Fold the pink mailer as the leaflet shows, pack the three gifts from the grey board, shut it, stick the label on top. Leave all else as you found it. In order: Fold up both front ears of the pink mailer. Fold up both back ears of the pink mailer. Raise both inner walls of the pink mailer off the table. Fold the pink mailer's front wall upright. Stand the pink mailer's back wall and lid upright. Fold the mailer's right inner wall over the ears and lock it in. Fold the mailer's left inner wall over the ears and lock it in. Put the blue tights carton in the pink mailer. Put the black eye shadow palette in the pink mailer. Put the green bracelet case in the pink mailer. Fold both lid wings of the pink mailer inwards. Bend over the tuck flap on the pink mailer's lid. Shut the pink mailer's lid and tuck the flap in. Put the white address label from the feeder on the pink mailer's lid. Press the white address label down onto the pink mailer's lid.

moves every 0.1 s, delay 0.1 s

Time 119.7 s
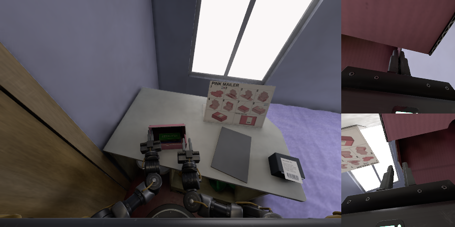C548 R522661342497499600400505497022e574644250 L469663360487494599401506487002e440645247 E500549

R496476479498492481500
R493472484500492480500e519497492
R492468491502493480500
R491467494504493480500
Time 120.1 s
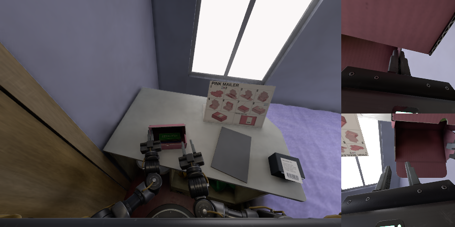C548 R520651334487504599406531486034e585642247 L469663360487494599401506487002e440645247 E500549

R490466497506494480500
R490467498507495481500
R490467498507495481500
R489467498508495481500
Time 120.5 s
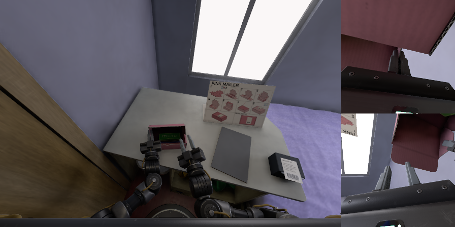C548 R516638333480502598419556483034e588641248 L468663360487494599401506487002e440645247 E500549

R488467500509496481500
R487469504509497481500e494499517
R484472510509497481500
R482476515509497481500
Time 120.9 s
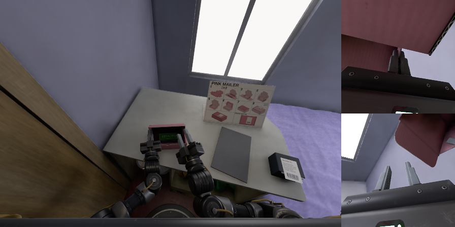C548 R511625334475497597437577486034e587641253 L468663360487493599401506487002e440645247 E500549

R480483521508497481500
R480489524508497481500
R481495527508496481500
R482499528508496481500
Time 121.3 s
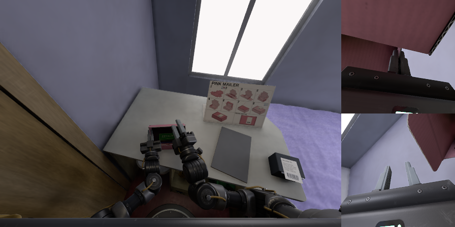C548 R504619342469493595460592494034e583639263 L469663360487494599401506487002e440645247 E500549

R482500529508496481500
R481501528507496481500e499485533
R484501524506495480500
R487502518505495481500
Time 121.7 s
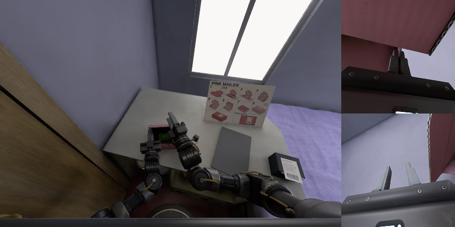C548 R496619354462493592486599502034e582635275 L468663360487494599401506487002e440645247 E500549

R494510507503496488500
R498519496
R501526487
R501527483500500500500
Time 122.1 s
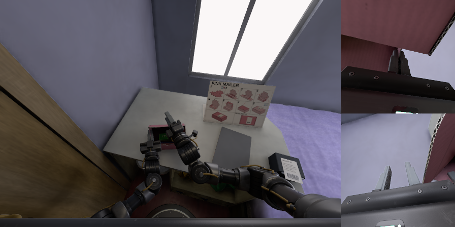C548 R494624356457495590500600505034e584632280 L468663360487494599401506487002e440645247 E500549

R501528483
R501529485499500500500 L500499500
R501529488495500499500
R500529491490500499500e501503493
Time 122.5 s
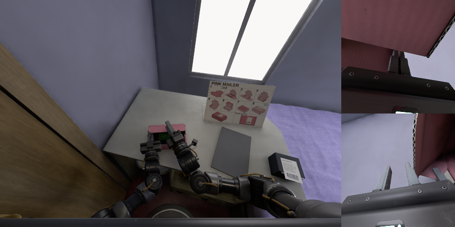C548 R494635349457496590500600505033e584635273 L468663360486493599401506487002e440645247 E500549

R500527497485500499500e502500500
R499526504481500499500e503497506
R500523511479500499500e503493513
R500521514479500498500
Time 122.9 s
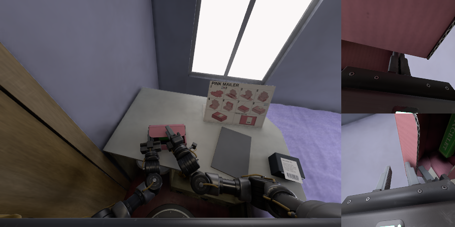C548 R494644349457514589500599485033e585635273 L468663360487493599401506487002e440645247 E500549

R500514511486500498500
hold
hold
R501502500499501500500
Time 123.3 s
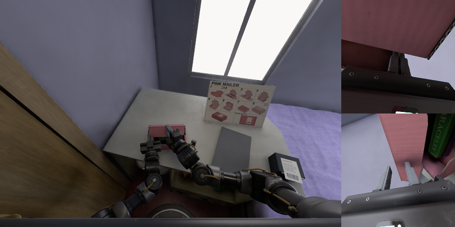C548 R494648353457528586502595470033e586633277 L468663360487493599401506487002e440645247 E500549

hold
hold
hold
hold
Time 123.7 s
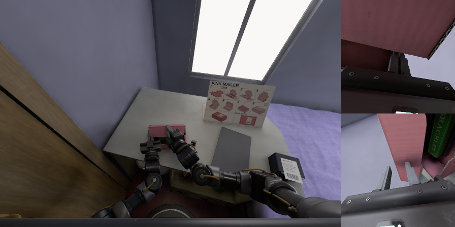C548 R494648352458528586502595470033e585633277 L468663360487493599401506487002e440645247 E500549

R501496496498500500500
R501492492496500499500
R501488492494500499500
R501489495494500500500
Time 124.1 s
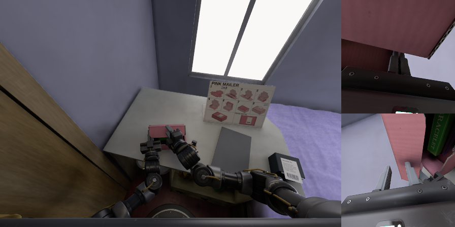C548 R494646350458531585502594467034e586633277 L468663360487493599401506487002e440645247 E500549

R500492498
L500500500500500500538
R500499500
hold
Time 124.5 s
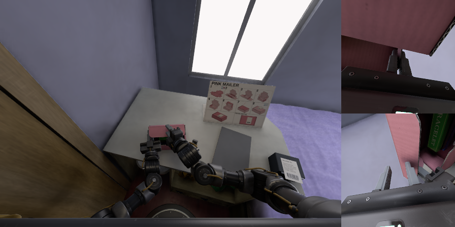C548 R494644350458535584502593463034e586632278 L468663360487494599401506487013e440645247 E500549

hold
hold
hold
L500501498
L499503491498503500500
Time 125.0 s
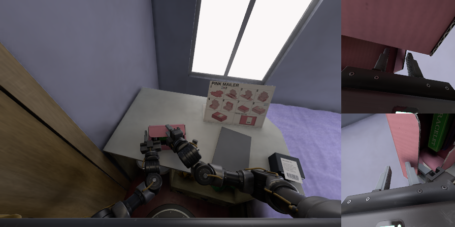C548 R494644350458534584502593463034e586632278 L468663360487494599401506487040e440645247 E500549

L498506483495506501500
L496508478493508502500
L496508477493509502500e464500483
L497507479494509502500
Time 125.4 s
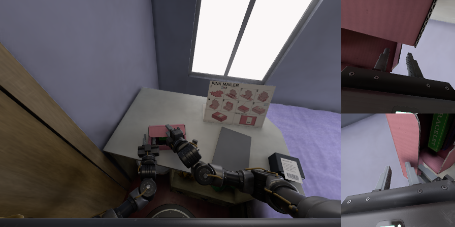C548 R494644350458534584502593463034e586632278 L467665353494500600400504494040e433645242 E500549

L497505481494509502500
L497504482493509502500
L496503484493509502460
L495502491493509502500
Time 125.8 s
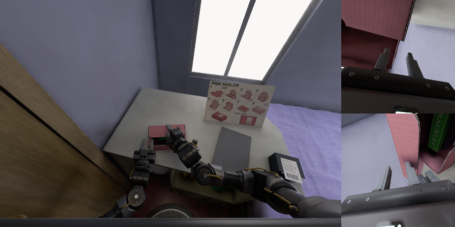C548 R494644350458534584502593463034e586632278 L466667346507509599400501507040e419645236 E500549

L494501499493509502500
L493500505493508502500
L494501507493508502500
L498502512493509501500
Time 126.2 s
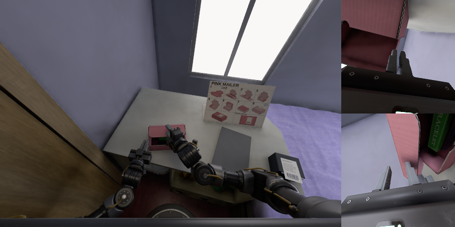C548 R494644350458534584502593463034e587632278 L464668345517519597402500518001e408642237 E500549

L501502519494509501500
L503502523494509502500
L503504522493508502500
L502509516495505501500
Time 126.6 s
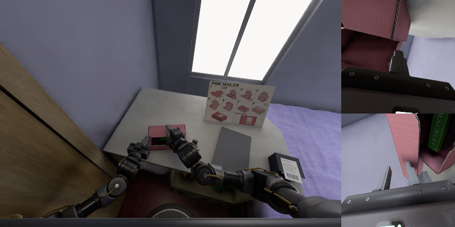C548 R494644350458534584502593463034e586632278 L464669352528528592404499530000e400639245 E500549

R500501500499500500500 L501516509
R499505502494500499500 L501522503500501500500
R499511504489500499500 L501523501
R499518506485500499500 L500517500
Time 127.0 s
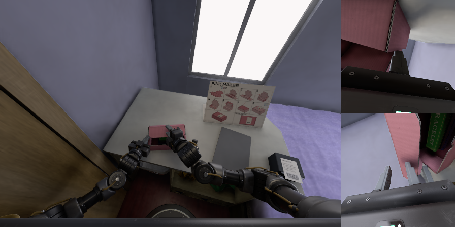C548 R494645350458539582502591459034e586632279 L465674356531530590406500533000e399638250 E500549

R500525508484500499500
R500527508484500499500
R500528506484500499500
R501526503486500498500
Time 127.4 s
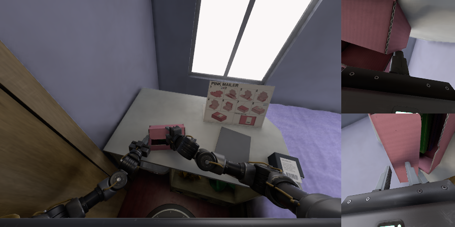C548 R494653352458555573503581441034e588630282 L464674357532526591405500533000e400639251 E500549

R501524502488500498500
R501524501492501499500
R500523500495500500500
R500523499
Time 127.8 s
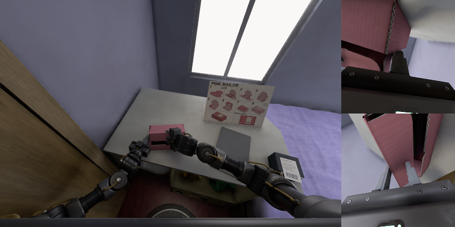C548 R494662351459564565503572431036e586631282 L464674357532526591405500533000e401639251 E500549

R500520500499500499500
R500514501
hold
hold
